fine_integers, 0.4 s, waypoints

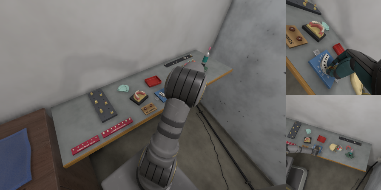R 318 -355 45, 1 0 -100, 100 6 1, 4, tips 14 27 104, 14 50 105, 5 38 52. Base. Head -39 48. Camera 1 108 608, 52 -43 -74, -63 -78 0
31833,-35519,4465,21514,22779,192,385,1381,2724,10421,1377,4976,10524,540,3763,5245,0,0,0,-6823,8303

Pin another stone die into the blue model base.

31858,-35591,4011,21512,22779,189,0,1477,3423,10218,1490,4164,10244,537,3712,5310,9,17,0,-6815,8301
